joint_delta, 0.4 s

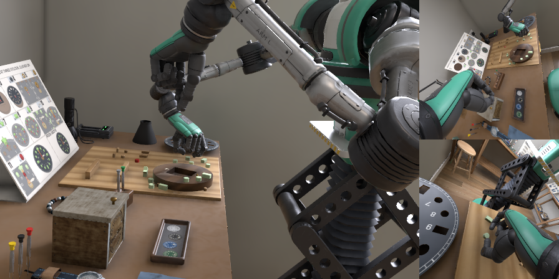R joints 59 55 -77 82 100 -96 -133, 378 -294 798, 1 1 -100, -92 38 0, 13, tips 18 28 106, 17 66 108, 7 44 67, -10 41 59, -22 41 54. L joints 26 58 -1 124 87 -89 -15, 402 234 1062, 0 0 -100, -57 82 0, 0, tips 14 -41 123, 18 -52 126, 6 -44 68, -10 -42 60, -21 -40 54. Torso joints 291. Base. Camera 386 1011 1206, -5 -97 -26, -99 3 10

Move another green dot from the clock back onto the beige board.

R510484526582547545697499t500500500i500500500m499500506r500500506l501498506 L497500500499499501498500t501497499i501503500m500500499r500500500l500500500 T501 B500500500
